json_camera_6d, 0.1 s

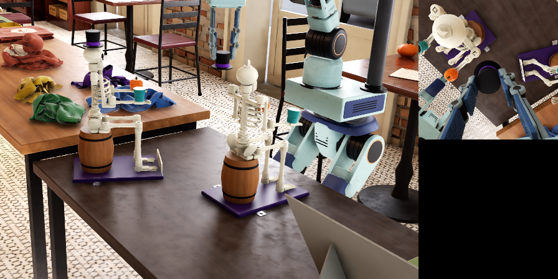R 37 -238 1573, -4 93 36, -98 3 -20, 39. Base. Camera 741, 4 -93 -36
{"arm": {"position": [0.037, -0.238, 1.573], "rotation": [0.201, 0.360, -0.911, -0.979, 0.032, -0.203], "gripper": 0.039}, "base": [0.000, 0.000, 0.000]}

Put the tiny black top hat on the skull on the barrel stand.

{"arm": {"position": [0.054, -0.254, 1.518], "rotation": [0.302, 0.347, -0.888, -0.952, 0.071, -0.296], "gripper": 0.036}, "base": [0.000, 0.000, 0.000]}
